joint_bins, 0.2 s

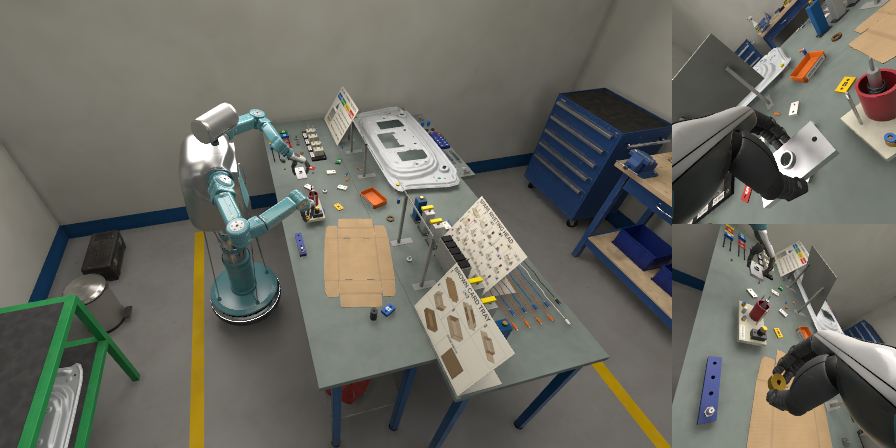R joints 63 83 -54 114 104 -62 -25, 413 -335 248, -1 0 -100, 62 78 -1, 18, tips 15 29 124, 24 63 125, 7 62 125. L joints 84 47 -94 122 40 -77 85, 468 169 154, 1 -1 -100, -100 -4 -1, 53, tips 15 -12 124, 24 -80 125, 7 -80 126. Torso joints 381. Base. Camera 209 -1655 1466, 18 70 -69, 97 -25 0

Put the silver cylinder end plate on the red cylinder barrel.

128 128 128 128 128 128 128 9 128 128 128 128 128 128 128 128 128 135 99 133 113 138 115 132 99 128 129 128 128 127 128 128 127 128 128 128 128 128
